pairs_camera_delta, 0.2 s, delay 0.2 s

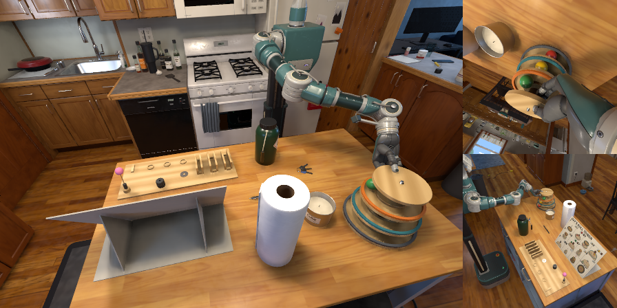R 506 56 662, -12 65 -75, 3 75 66, 7, tips 14 34 124, 23 56 125, 6 57 125, -10 43 56, -22 41 51. Base. Camera 667, -4 -77 -64

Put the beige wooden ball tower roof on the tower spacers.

position x=+1 y=+7 z=+6 rotation rx=+5.9 ry=+0.2 rz=-0.5 grip=-7 thumb thumb_x=+1 thumb_y=+15 thumb_z=-5 index index_x=+0 index_y=-7 index_z=-2 middle middle_x=+0 middle_y=-5 middle_z=-2 ring ring_x=+0 ring_y=+0 ring_z=+0 little little_x=+0 little_y=+0 little_z=+0 | base forward=+0 left=+0 turn_left=+0.0
